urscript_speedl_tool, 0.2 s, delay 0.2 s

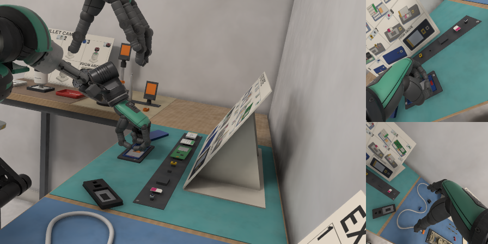R -116 51 544, 0 100 0, 99 0 -13, 96, tips 15 -12 123, 21 106 124, 4 106 125, -13 107 122, -28 104 102. L -93 338 840, 1 100 0, -98 1 19, 0, tips 18 -37 106, 18 -57 108, 6 -43 74, -10 -40 66, -22 -39 60. Base. Camera 359, 4 27 96, 99 -14 0

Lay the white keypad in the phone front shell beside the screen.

speedl(in_tool([0.000, 0.000, 0.000, 0.00, 0.00, 0.00]), a=5) # right
rq_move(0) # right
set_thumb([0.000, 0.000, 0.000]) # right
set_index([0.000, 0.000, 0.000]) # right
set_middle([0.000, 0.000, 0.000]) # right
set_ring([0.000, 0.000, 0.000]) # right
set_little([0.000, 0.000, 0.000]) # right
speedl(in_tool([-0.002, 0.000, 0.038, 0.00, 0.00, 0.00]), a=5) # left
rq_move(254) # left
set_thumb([0.000, 0.000, 0.000]) # left
set_index([0.000, 0.000, 0.000]) # left
set_middle([0.000, 0.000, 0.000]) # left
set_ring([0.000, 0.000, 0.000]) # left
set_little([0.000, 0.000, 0.000]) # left
set_base([0.000, 0.000, 0.00])
